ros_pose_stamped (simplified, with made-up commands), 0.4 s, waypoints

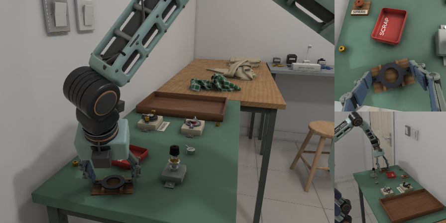R 551 91 29, 23 -42 -88, -88 -48 0, 89. Camera 208 522 388, 40 -85 -34, -90 -43 1
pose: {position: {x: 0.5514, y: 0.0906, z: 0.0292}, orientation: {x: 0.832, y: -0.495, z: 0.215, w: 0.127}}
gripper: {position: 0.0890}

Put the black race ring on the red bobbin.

pose: {position: {x: 0.5342, y: -0.0424, z: 0.0623}, orientation: {x: 0.913, y: -0.321, z: 0.238, w: 0.078}}
gripper: {position: 0.0829}
